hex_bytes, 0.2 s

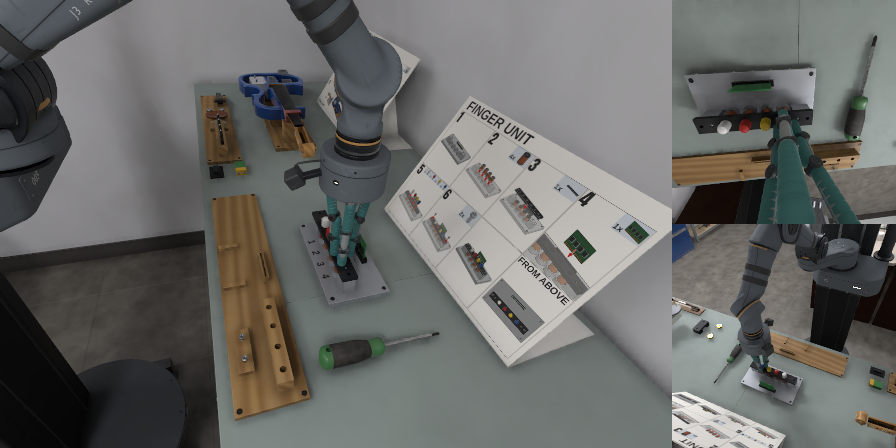R 46 426 455, -1 100 0, 85 1 -53, 15. Base. Camera 493, 5 62 78, 100 -8 0

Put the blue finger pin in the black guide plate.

80180081C800800800EE9800800800
